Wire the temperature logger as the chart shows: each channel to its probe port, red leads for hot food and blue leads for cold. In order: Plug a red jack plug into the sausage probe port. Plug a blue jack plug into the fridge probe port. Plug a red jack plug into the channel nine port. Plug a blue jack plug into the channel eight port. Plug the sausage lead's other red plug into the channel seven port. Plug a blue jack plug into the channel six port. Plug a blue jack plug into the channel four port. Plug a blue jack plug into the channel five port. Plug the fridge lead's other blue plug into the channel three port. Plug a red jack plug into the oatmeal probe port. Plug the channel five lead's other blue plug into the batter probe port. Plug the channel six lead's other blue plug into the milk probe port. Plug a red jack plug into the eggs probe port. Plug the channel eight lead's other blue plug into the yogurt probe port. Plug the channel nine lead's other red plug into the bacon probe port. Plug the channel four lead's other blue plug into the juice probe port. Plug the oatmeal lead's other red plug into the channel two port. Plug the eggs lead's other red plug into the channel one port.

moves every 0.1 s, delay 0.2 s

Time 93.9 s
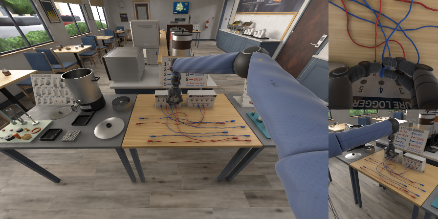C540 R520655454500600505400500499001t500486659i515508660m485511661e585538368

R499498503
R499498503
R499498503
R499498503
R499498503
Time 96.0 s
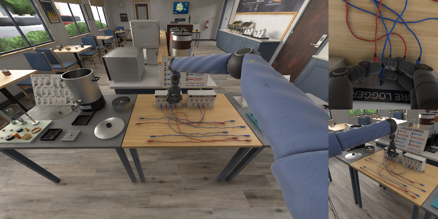C540 R520656460500600505400500498001t500486659i515508660m485511661e580539369

Rt500510493i500494495m500491494
R500498500t500501497i500504498m500501497
Rt500494500i500511500m500507499
R499498500t500493500i500511500m500508499
Rt500493501m500507500
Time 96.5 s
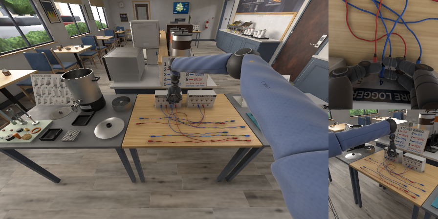C540 R520656460500600505400500498002t500486659i515509660m485512661e579539369

R499498498t500498500i500503500m500503500
hold
hold
R500498498
hold
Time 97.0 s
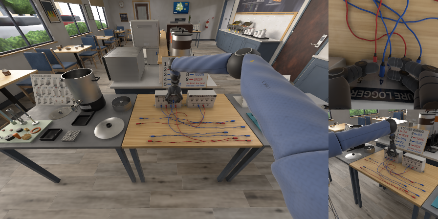C540 R520655460500600505400500498017t500479659i515519660m485519660e579539369

hold
R500497498
R500489494t500498500i500502500m500502500
R499480487
R495476472500498500500e518484494
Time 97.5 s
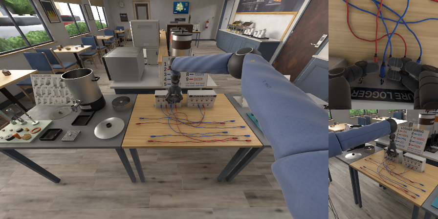C540 R520655459500600505400500498017t500479659i515519660m485519660e580539369

R488479457499494500500t500497500i500503500m500503500e522482492
R481485450499483501500t500495500i500505500m500505500
R475493449498472501500
R472498450497467501500
R470501452497465501500e497492499
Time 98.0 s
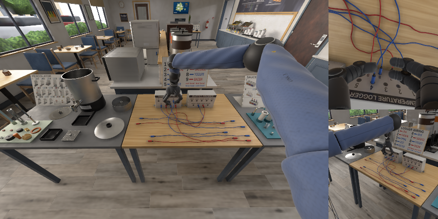C540 R514645441498600505402500480027t500475659i515524660m485524660e591530365

R471504453497464501500e494493500
R472506453497464501500e493496501
R472511453497464501500e489499503
R472515454497465501500e486501504
R472518456497465501500e483504505
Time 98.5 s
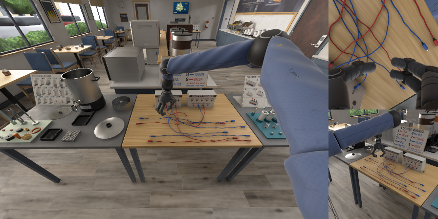C540 R500647415496600499435497424030t500473659i515526660m485526660e592524364

R474520458497466501500e483505505
R475523458497469501500e480508506
R476523460498474501500e481509506
R480523467499484501500
R485521475
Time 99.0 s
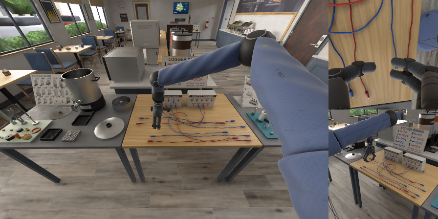C540 R486659392497600492491492401030t500473659i515526660m485526660e582525366

R489517482499499501500
R493512489
R497505494500500500500
hold
R499499499
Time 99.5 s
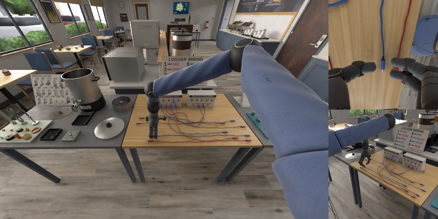C540 R480668382497600491501491400030t500473659i515526660m485526660e576531369

hold
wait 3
R498499500
hold
hold
hold
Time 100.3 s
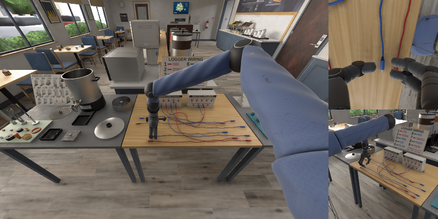C540 R480669382497600491501491400030t500473659i515526660m485526660e576532369

R501504498500499500500
R502509498499498500500t500504500i500496500m500496500
R501512498499498500500t500504499i500498499m500499499
R500511499499498500500t500507498i500496499m500496499
R500509499t500501500i500499500m500499500
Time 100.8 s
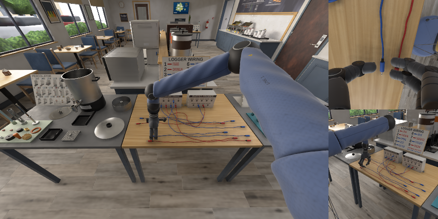C540 R480671382497599490503490401027t500475659i515524660m485524660e576533369

R500506499t500503499i500497499m500497499
R499504498t500499501i500499501m500499501
R499502499t500501500i500498500m500498500
Rt500501501i500498501m500498501
Rt500504500i500495500m500495500
